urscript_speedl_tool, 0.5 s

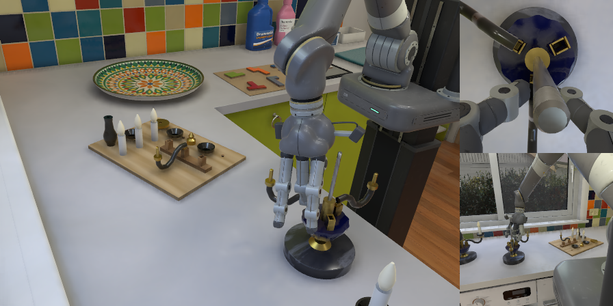R 191 469 655, 18 98 -11, -47 -1 -88, 7, tips 0 -17 175, 30 94 176, 0 13 178, -30 103 173. Camera 609, 3 50 86, 100 -5 0

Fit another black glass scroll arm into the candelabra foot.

speedl(in_tool([-0.001, 0.000, -0.001, -0.01, 0.01, 0.00]), a=5)
rq_move(230)
set_thumb([0.000, -0.046, 0.017])
set_index([0.000, 0.000, 0.000])
set_middle([0.000, 0.071, 0.034])
set_ring([0.000, -0.017, 0.012])
